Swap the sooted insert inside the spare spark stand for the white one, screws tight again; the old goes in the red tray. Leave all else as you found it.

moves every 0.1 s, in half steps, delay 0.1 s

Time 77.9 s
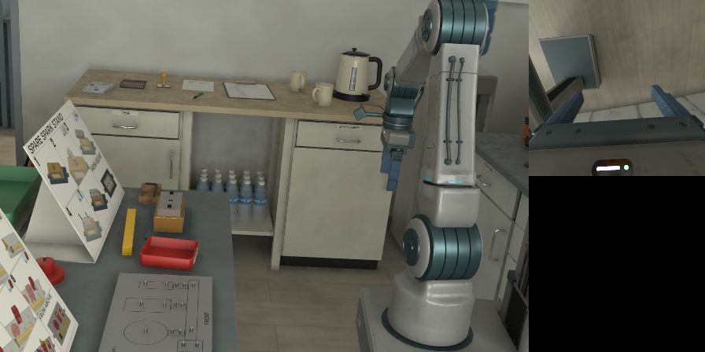C520 R585638623500600499504501600110e585537546

hold
B500500502
B499500506
B499500512
B498500519
B498500525
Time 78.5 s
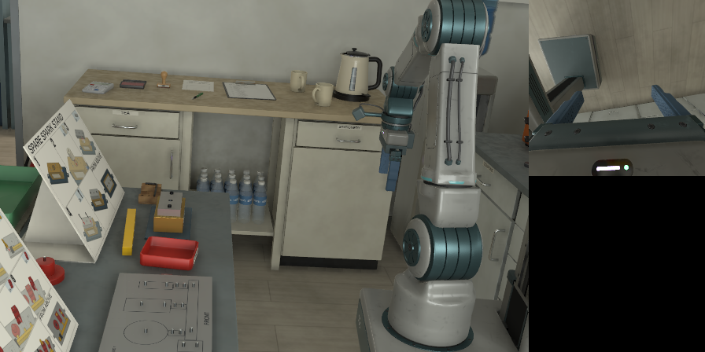C520 R583638623500600499503501600110e585537546

R498500500 B497500531
B497500537
B496500543
B496500548
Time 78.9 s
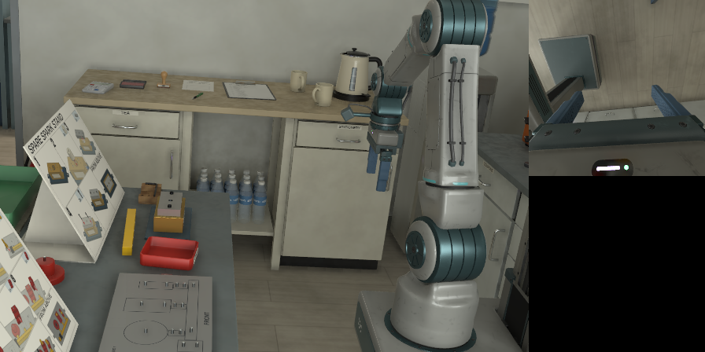C520 R574638620500600499493501600110e584537544

B495500553
B495500558
B494500563
B494500567
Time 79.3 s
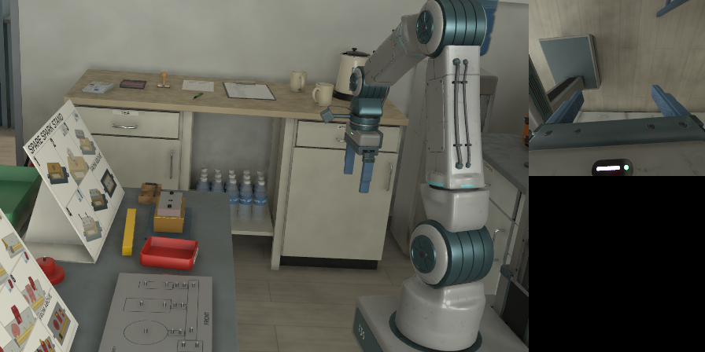C520 R563638616500600499481501598110e582537541

R498500500 B494500571
B493499576
B493499580
B492499583
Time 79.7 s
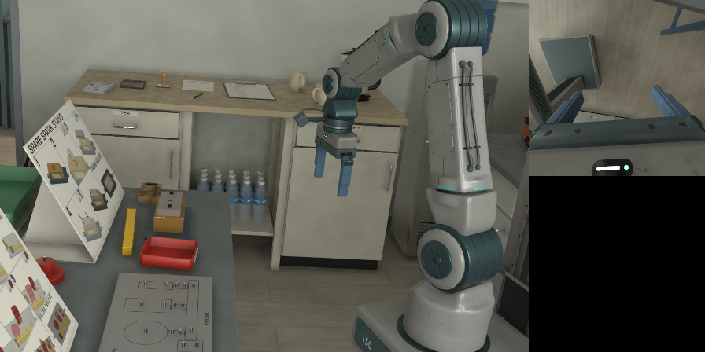C520 R545638604500600499459501591110e580537535

B493499585
B492499588
B492499590
B491499591
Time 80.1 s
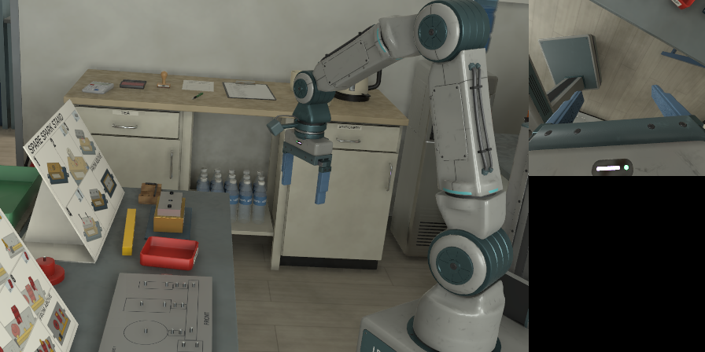C520 R529638588501600499439501579110e580537529

B492499592
B492499593
B492499594
B491499594
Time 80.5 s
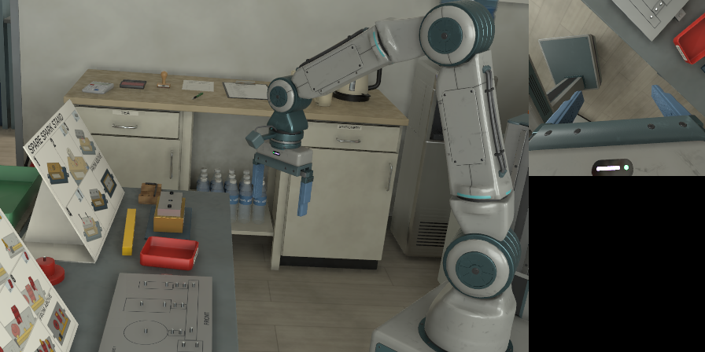C520 R519638570501600499423501563110e581537525

B492499593
B492499591
B492499590
B492499588
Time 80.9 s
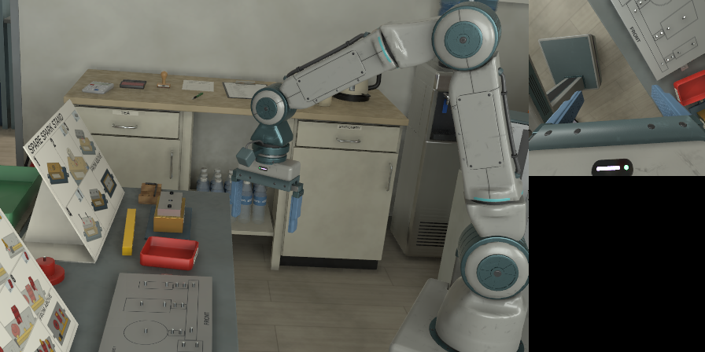C520 R512638546501600500409501541110e583537519

B492499586
B493499583
B493499581
B493499577
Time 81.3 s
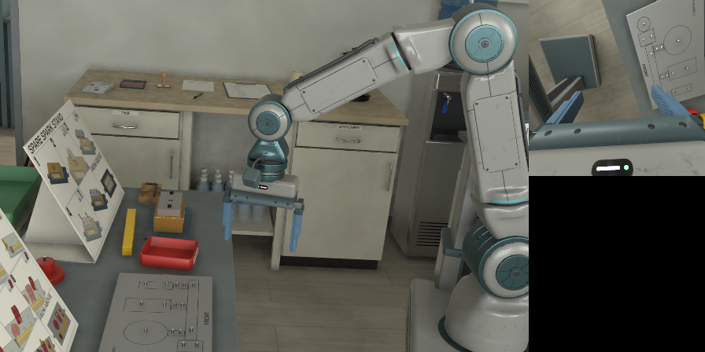C520 R511638521501600500401501515110e588537513

B493499573
B494499568
B495499564
B495499560
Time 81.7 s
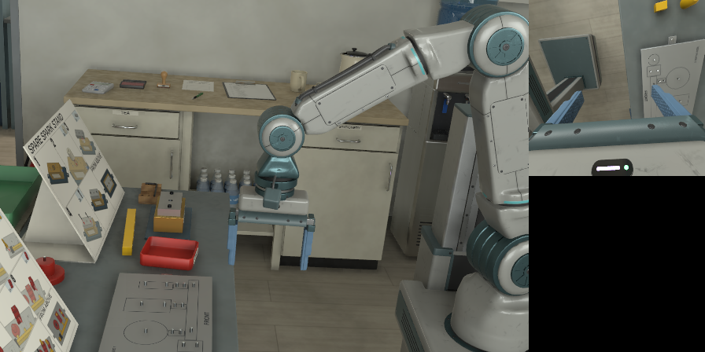C520 R515638504501600500400501497110e591537511

B495499555
B496499550
R500500502 B496499544
B497499539
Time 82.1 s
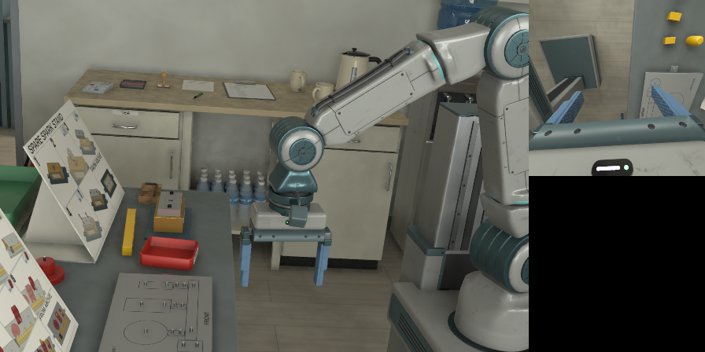C520 R520638490501600500402501481110e595537509

B497499533
B498499527
B498499521
B499499515
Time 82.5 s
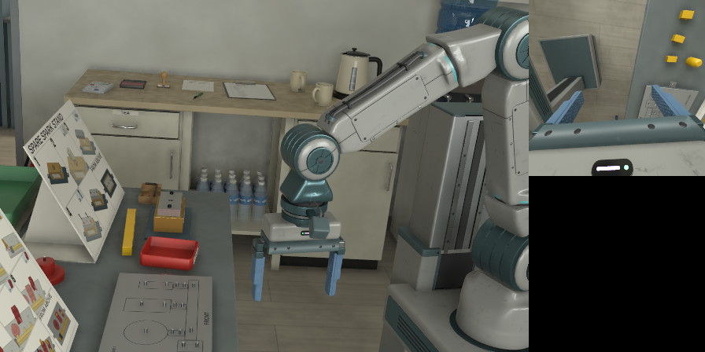C520 R525638481501600500404501471110e597537508

R500500502 B499499509
hold
B495499499
B487499496
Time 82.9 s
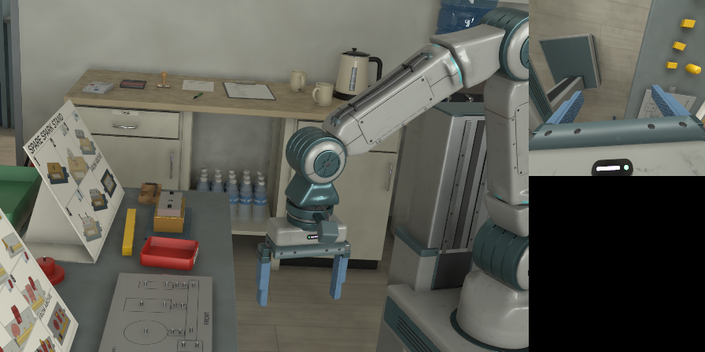C520 R526638480501600500405501469110e597537508

B478499492
B470500487
B463500482
B456501479
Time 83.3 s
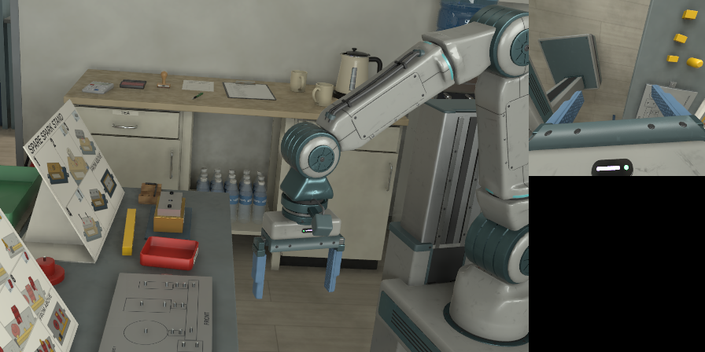C520 R523638489501600500405501469110e594537519

B449501478
B443502476
B438502477
B433503476
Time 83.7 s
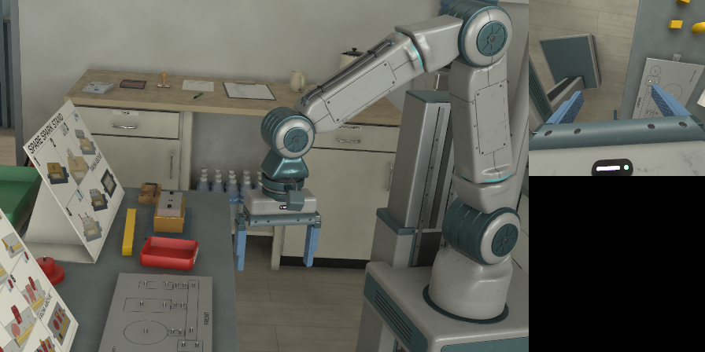C520 R514638513501600500404501473110e586537541

B429503477
B426503477
B424503479
B423503479
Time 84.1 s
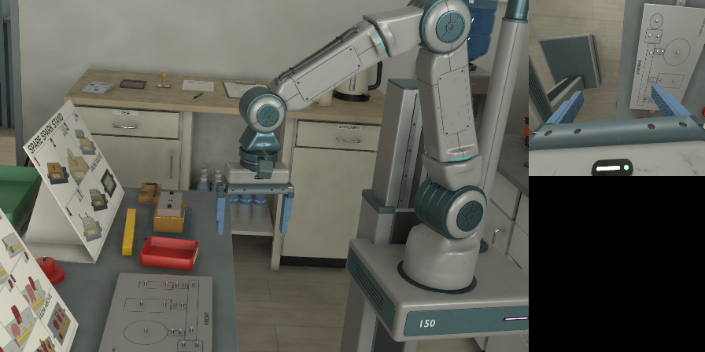C520 R506638543501600500402501478110e580537563

B423503480
B423503481
B424502483
B427502484
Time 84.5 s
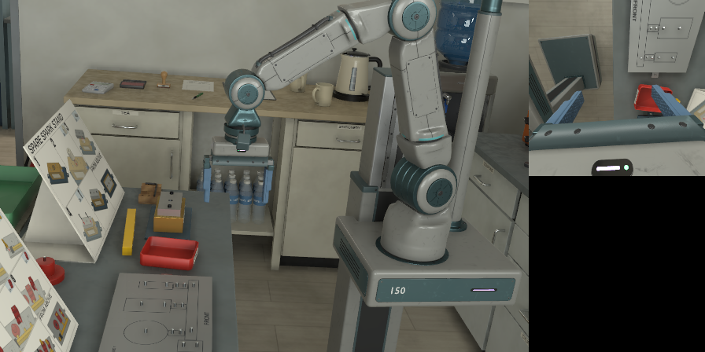C520 R497638579501600500401501485110e572537595

B431502484
B435502483
B439502486
B444502489
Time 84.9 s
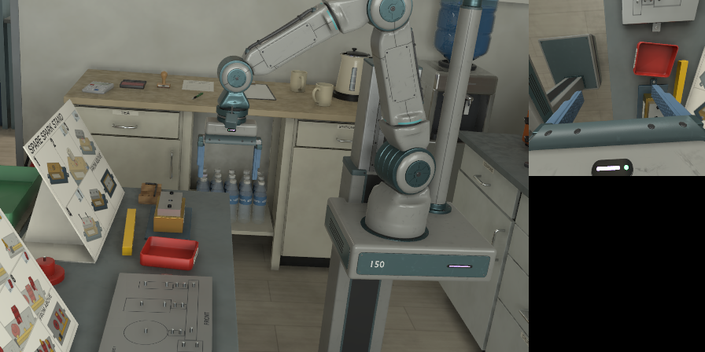C520 R491638617501600500400501490110e567537631

B450501490
B457501492
B465501493
B473501493
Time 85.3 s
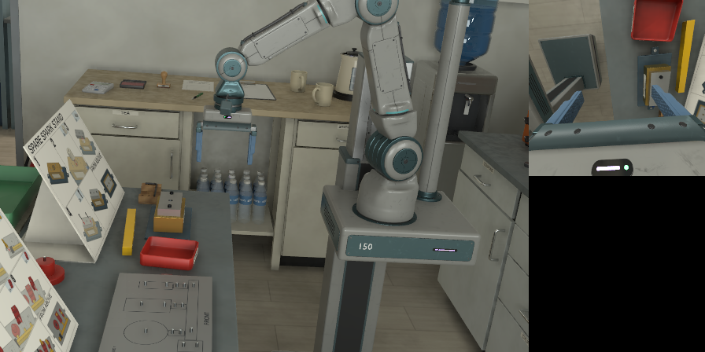C520 R489638637501600500400501493110e565537647

B481501497
B488501498
hold
hold
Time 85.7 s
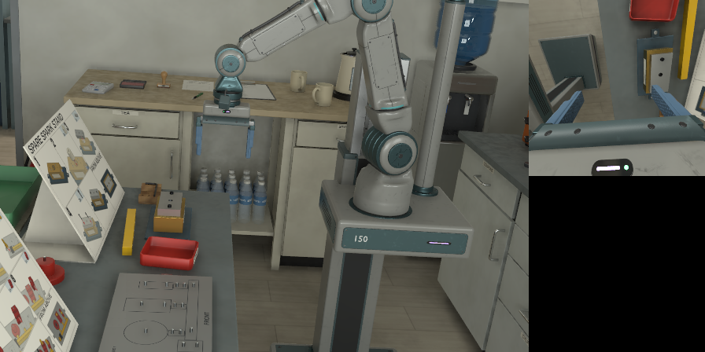C520 R488638647501600500400501494110e564537656

hold
hold
hold
R494502499500544500460 B500500500
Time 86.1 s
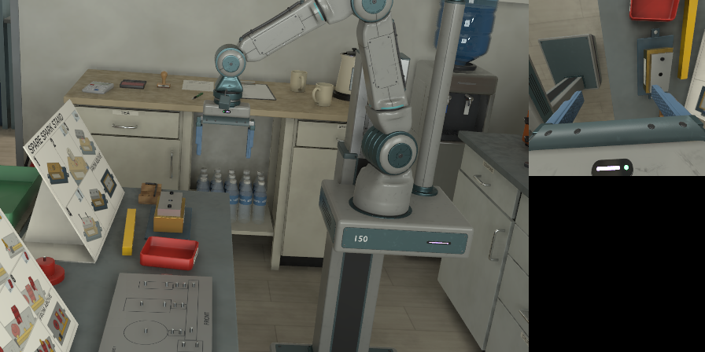C520 R488638647501600500400501494110e564537656

R486506497500586500460
R479510495500610500460
R473514493500612500460
R467516492500612500460
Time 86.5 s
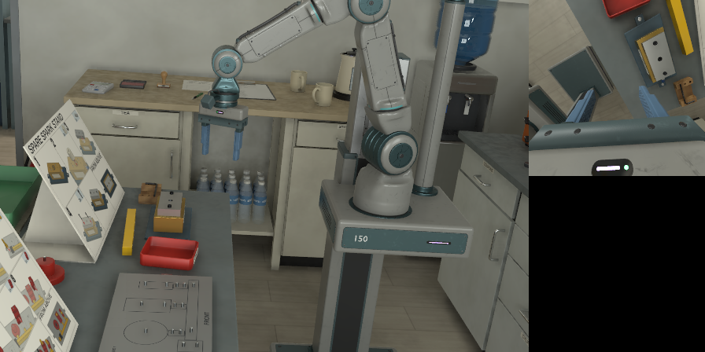C520 R485639647501600500413501550070e560539653

R461518490500612500460
R457520489500612500500
R453522490500610502500
R453522490500610502475
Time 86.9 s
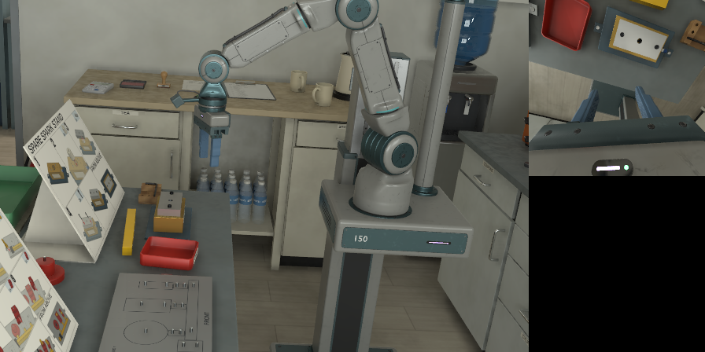C520 R478642645501600500464500593043e554542648

R453524488500612502500
R453524488500612500500
R453526488500612500500
R455528489500612502500
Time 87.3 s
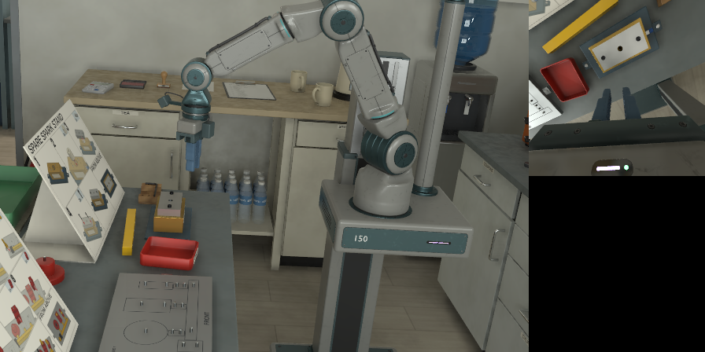C520 R467648642501600500549499587018e543549638

R459530490500610502500
R461532492500610502500
R463532493500612500500
R469532492500612502500
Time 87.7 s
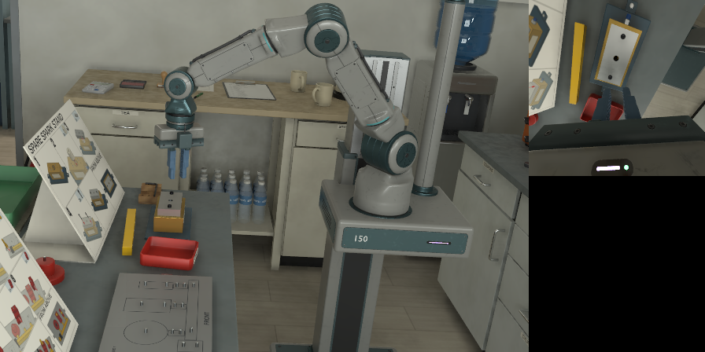C520 R460653641500600500593499537018e538556631

R477530494500612502500e477536467
R486528497500610502500
R492522498498604501500
R498514500500568502500
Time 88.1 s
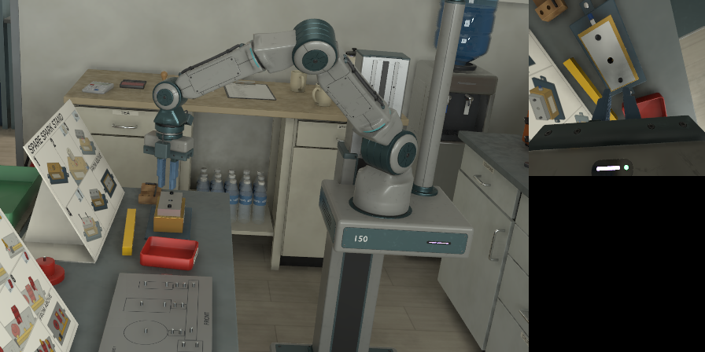C520 R454660640500600500588500452018e532565622

R500504500500528500500
hold
hold
hold
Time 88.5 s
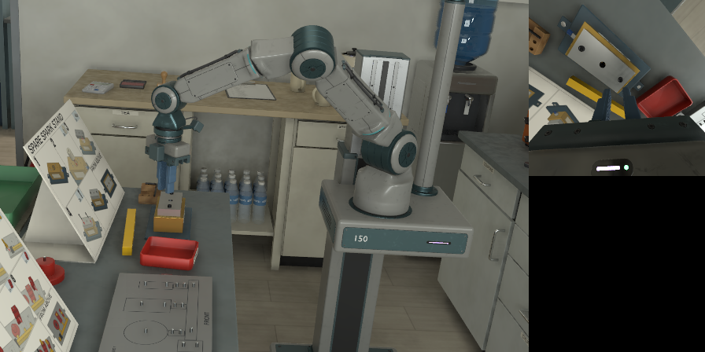C520 R454661639500600500575500434018e532566621

R508518500500514500500
R512534501500530500500
R514544501500548500500
R510542501500558500500
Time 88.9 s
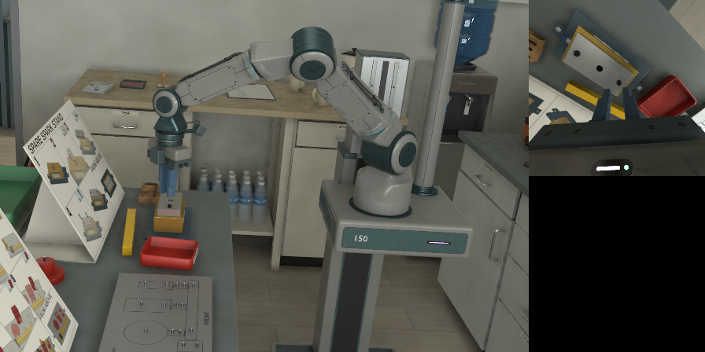C520 R455664639500600500569500428018e532567620

R506532501500556500500
R504522499500542500500
R502510500500524500500
hold
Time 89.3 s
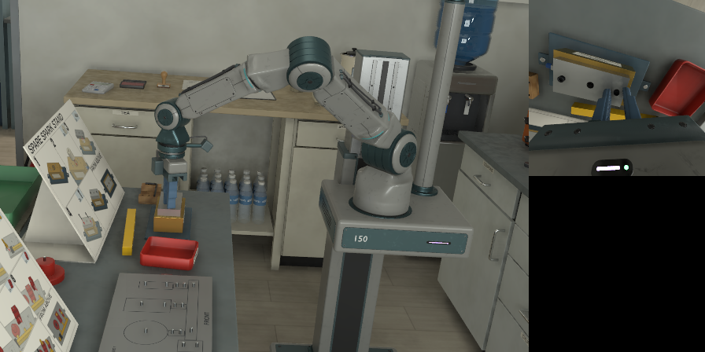C520 R457671639500600500539500408018e531571616

hold
hold
R500498500500500502482
hold
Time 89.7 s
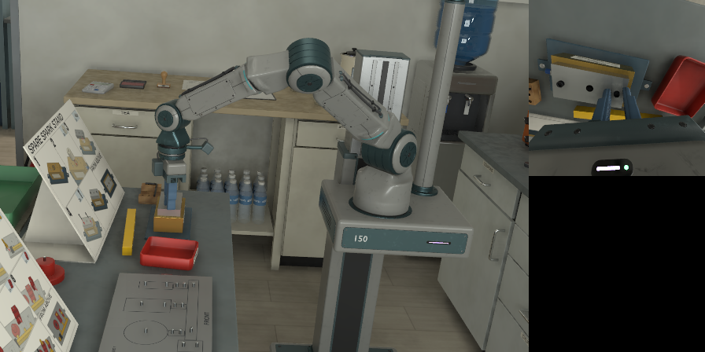C520 R457671640500600500535500406018e530572615

hold
hold
R500500498500492500500
R500500498500450498500
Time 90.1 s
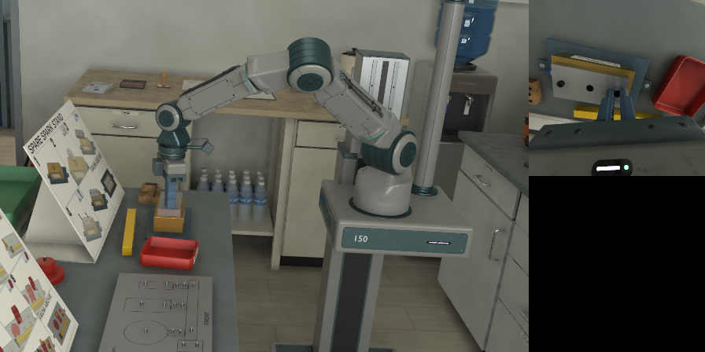C520 R457671640500600500536500407009e531572615

R500500498500404498500
R500500498500376500500
R500498498500372500500
R500498498500372500500
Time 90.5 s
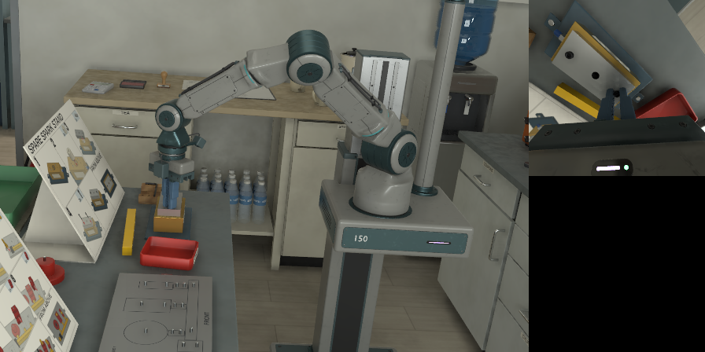C520 R457671640500600500585500447009e530569620

R500498498500372500500
R499498498500372500500
R499498498500372500500
R499498498500372500500
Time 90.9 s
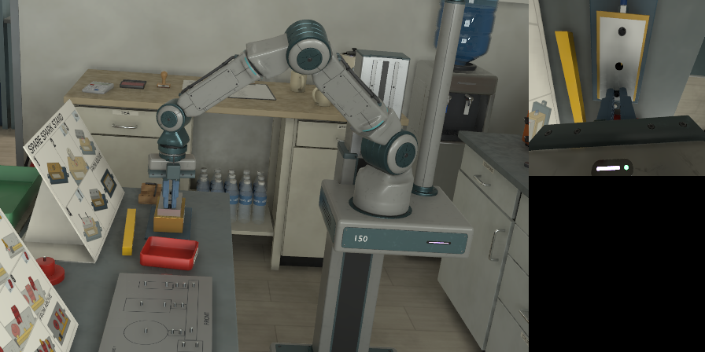C520 R457671640500600501590500544009e529563631

R499498498500372498500
R499498498500372500500
R499498498500372500500
R499498498500372500500
